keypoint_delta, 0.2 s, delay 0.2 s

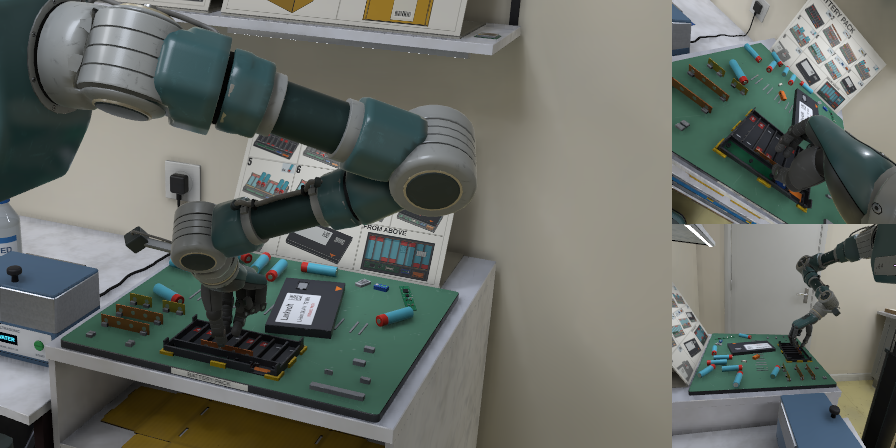R -130 625 1238, 3 100 5, 29 -6 95, 17, tips 15 31 124, 23 63 125, 7 62 125, -10 41 65, -22 40 59. Base. Camera 677, 2 34 94, 100 -4 0

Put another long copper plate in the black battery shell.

R441484531497500495499501494t500500500i500500500m500500500r500499501l501500501 B500500500
